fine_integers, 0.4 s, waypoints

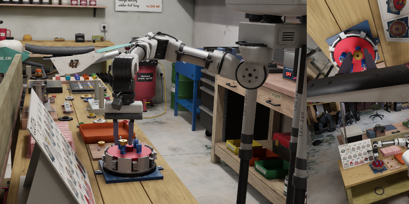R 748 46 109, 0 0 -100, 93 -37 0, 31. Base. Camera 1221 1221 511, -43 -88 -22, -90 43 2
74758,4632,10869,-26022,-17576,-65,3089,0,0,0

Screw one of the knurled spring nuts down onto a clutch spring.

74747,4637,10918,-23060,-21301,-65,3089,-20,-12,0
